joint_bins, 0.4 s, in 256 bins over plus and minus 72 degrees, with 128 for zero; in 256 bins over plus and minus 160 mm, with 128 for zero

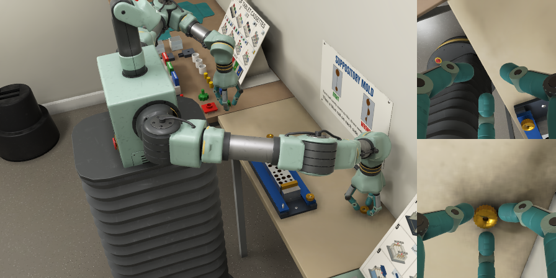R joints 85 28 -116 60 -100 74 -145, 607 -256 23, 0 0 -100, 92 -40 0, 29, tips 0 -23 146, 20 11 146, -19 11 146. L joints 91 68 -109 128 -128 91 39, 361 327 111, 0 1 -100, 100 7 0, 32, tips 0 24 147, 21 -12 147, -21 -12 147. Torso joints 455. Base. Camera -49 -1193 1164, 16 78 -61, 96 -28 -10

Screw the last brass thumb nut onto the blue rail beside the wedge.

128 128 128 128 128 128 128 14 128 130 128 124 126 128 132 125 128 110 111 146 129 118 140 221 57 128 128 128 128 128 128 128 128 128 128 128 128 128
